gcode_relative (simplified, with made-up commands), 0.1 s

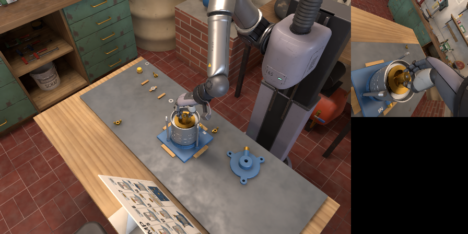R 472 -120 1019, -1 0 -100, 40 -92 0, 13, tips 4 28 103, 21 53 105, 5 55 105, -8 35 48. Base. Camera 883 306 1755, -41 -47 -78, -74 68 -3

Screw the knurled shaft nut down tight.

G91 G1 X-0.2 Y-0.4 Z0.0 A0.2 B0.0 C-0.3 S0.0
M100 (thumb) 0.5 -2.0 0.9
M100 (middle) 0.5 1.6 0.7
